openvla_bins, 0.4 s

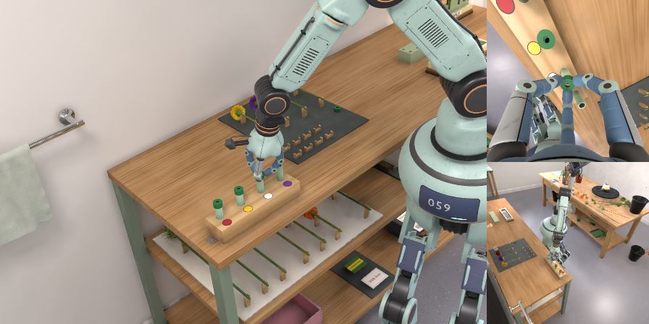R 45 27 1474, -8 71 70, 25 -66 70, 18, tips 0 -17 146, 15 9 146, -14 8 146. Base. Camera 1001, -10 -80 -59

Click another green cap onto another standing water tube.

125 127 132 109 139 116 6 128 128 128 128 128 128 128 128 128 128 128 128
